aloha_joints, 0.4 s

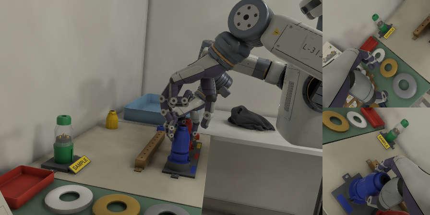R joints 102 11 -104 115 57 -70 91, 450 93 894, 0 2 -100, 92 38 1, 50, tips 15 16 124, 24 81 125, 6 81 125, -10 43 56, -22 42 51. L joints 107 95 -81 124 94 -76 15, 416 386 1033, 0 0 -100, -96 26 0, 60, tips 15 -10 124, 24 -84 125, 6 -84 125, -10 -40 66, -22 -39 59. Torso joints 602. Camera 374 938 1171, 17 -96 -21, -98 -20 9
[1.875, 1.664, -1.420, 2.165, 1.641, -1.332, 0.267, 0.62, 0.015, -0.010, 0.124, 0.024, -0.084, 0.125, 0.006, -0.084, 0.125, -0.010, -0.040, 0.066, -0.022, -0.039, 0.059, 1.788, 0.195, -1.812, 2.005, 1.002, -1.227, 1.593, 0.52, 0.015, 0.016, 0.124, 0.024, 0.081, 0.125, 0.006, 0.081, 0.125, -0.010, 0.043, 0.056, -0.022, 0.042, 0.051, 0.602]

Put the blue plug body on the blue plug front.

[1.876, 1.659, -1.417, 2.161, 1.643, -1.336, 0.267, 0.62, 0.015, -0.009, 0.124, 0.024, -0.084, 0.125, 0.006, -0.084, 0.125, -0.010, -0.040, 0.066, -0.021, -0.039, 0.059, 1.751, -0.024, -1.757, 1.833, 1.154, -1.700, 2.175, 0.37, 0.017, 0.039, 0.119, 0.022, 0.070, 0.124, 0.006, 0.070, 0.123, -0.010, 0.043, 0.056, -0.021, 0.041, 0.052, 0.600]
